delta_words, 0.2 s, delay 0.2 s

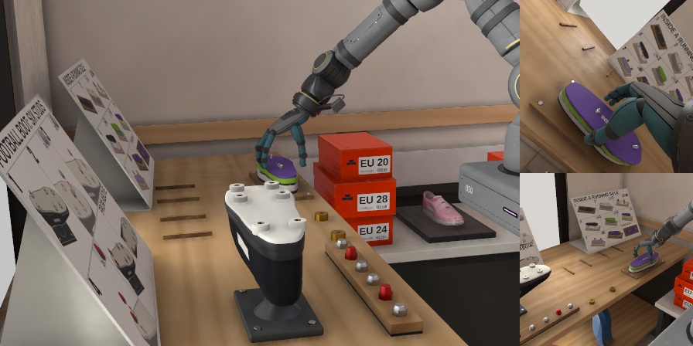R 39 338 1485, -2 100 -3, -98 -3 -22, 69, tips 13 -2 105, 18 80 105, 3 80 105. Base. Camera 396, -1 23 97, 100 3 0

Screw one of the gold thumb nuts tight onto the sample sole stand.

R left 3 up 23 near 8 cw 4 close 1t500500500i500500500m500500500 B500500500
